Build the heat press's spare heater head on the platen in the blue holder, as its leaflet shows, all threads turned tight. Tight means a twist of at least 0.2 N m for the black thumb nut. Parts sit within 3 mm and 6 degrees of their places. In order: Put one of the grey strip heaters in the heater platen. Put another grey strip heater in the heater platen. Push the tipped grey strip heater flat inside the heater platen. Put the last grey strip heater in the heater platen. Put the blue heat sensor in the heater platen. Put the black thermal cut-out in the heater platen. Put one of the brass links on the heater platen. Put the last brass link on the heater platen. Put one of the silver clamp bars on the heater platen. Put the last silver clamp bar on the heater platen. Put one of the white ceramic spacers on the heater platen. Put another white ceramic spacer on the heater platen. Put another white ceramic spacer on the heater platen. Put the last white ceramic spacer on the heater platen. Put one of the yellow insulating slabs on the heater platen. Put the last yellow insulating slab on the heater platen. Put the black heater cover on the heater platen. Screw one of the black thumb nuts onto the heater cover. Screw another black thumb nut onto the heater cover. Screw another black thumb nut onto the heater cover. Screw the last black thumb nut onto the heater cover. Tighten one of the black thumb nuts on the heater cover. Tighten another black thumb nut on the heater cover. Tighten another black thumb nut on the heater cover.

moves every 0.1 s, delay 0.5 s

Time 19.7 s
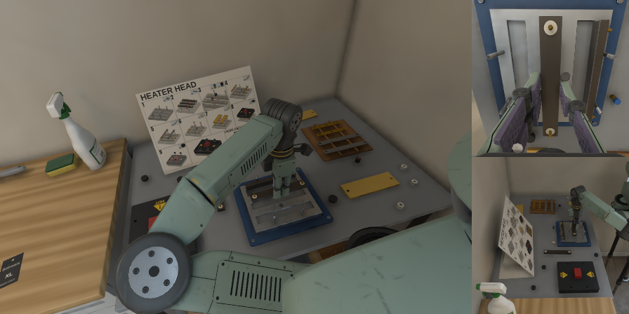C545 R516638351500600500474500597023e462585279

R500502500
R500504500
R500505500
R500504500500501499500
R500504500
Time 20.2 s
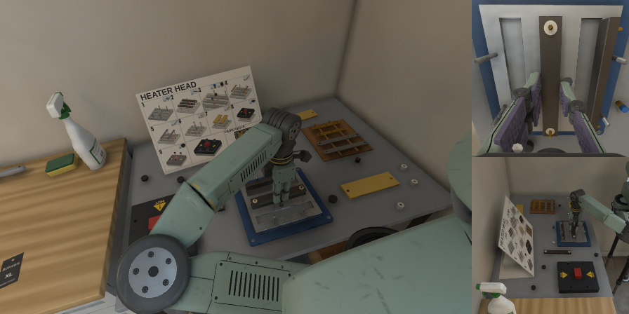C545 R516640351500600500474500597023e462585279

R500504500500500500500
R500504500
R500503500
R500502500
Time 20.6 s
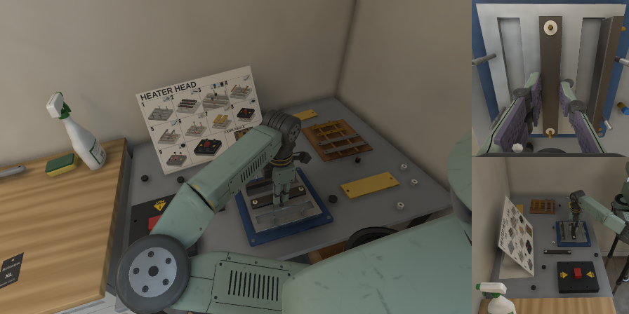C545 R516642351500600500475500597023e461586279

R500502500500500500510
R500502500500500500509
R500500500
hold
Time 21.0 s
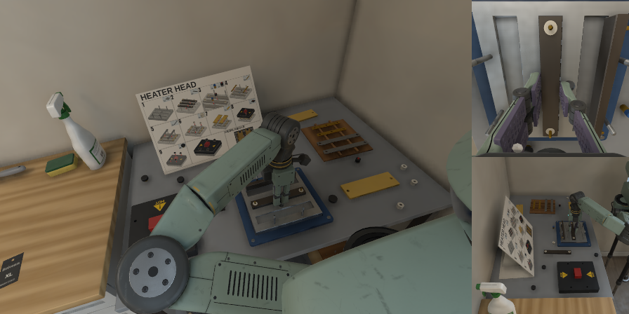C545 R516644351500600500475500597023e461587279

hold
hold
hold
hold
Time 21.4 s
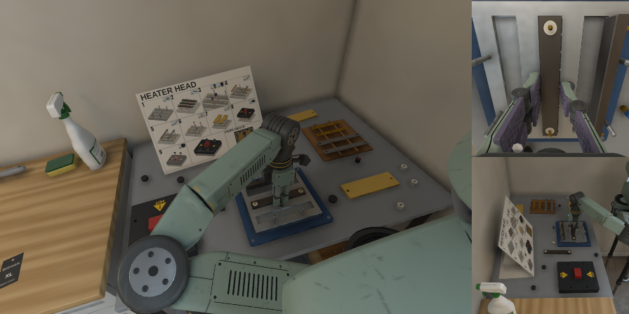C545 R516644351500600500475500597031e461587279

R500492500
R500483502
R497482510
R495485520500500500485
R493493526
